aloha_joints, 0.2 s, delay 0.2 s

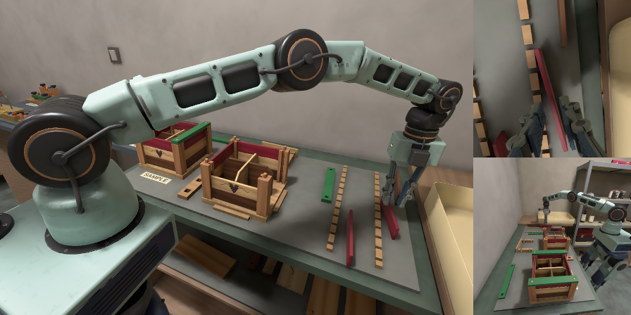R joints 41 72 -16 37 16 72 -59, 514 -498 85, 0 0 -100, 14 -99 0, 23. Torso joints 417. Base. Camera -140 -348 496, 78 40 -48, 45 -90 -1
[0.717, 1.253, -0.271, 0.649, 0.271, 1.262, -1.025, 0.17, 0.417, 0.000, 0.000, 0.000]

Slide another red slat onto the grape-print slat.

[0.716, 1.257, -0.271, 0.651, 0.270, 1.257, -1.025, 0.17, 0.417, 0.000, 0.000, 0.000]
